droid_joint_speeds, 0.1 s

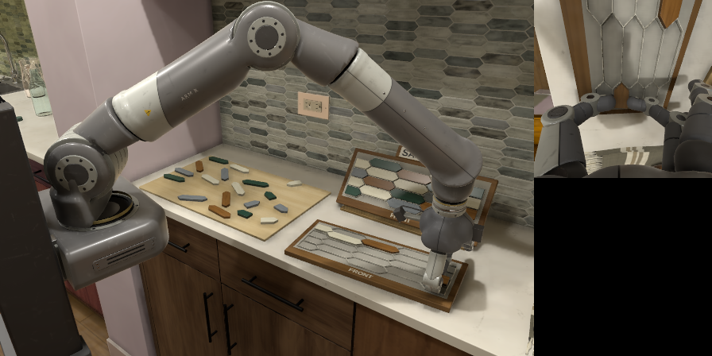R joints 36 53 -6 78 1 55 -81, 594 -416 25, 12 4 -99, 95 29 12, 17, tips 0 -24 158, 30 111 167, 0 16 160, -30 117 164. Torso joints 848. Base. Camera -142 -779 620, 56 71 -43, 78 -63 -3

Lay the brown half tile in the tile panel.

[-0.02, -0.12, -0.01, 0.11, -0.01, 0.01, 0.02, 0.85, 0.000, -0.020, 0.000, 0.000, 0.000, 0.000, 0.000, 0.011, 0.001, 0.000, 0.000, 0.000, 0.000, 0.000, 0.000, 0.00]
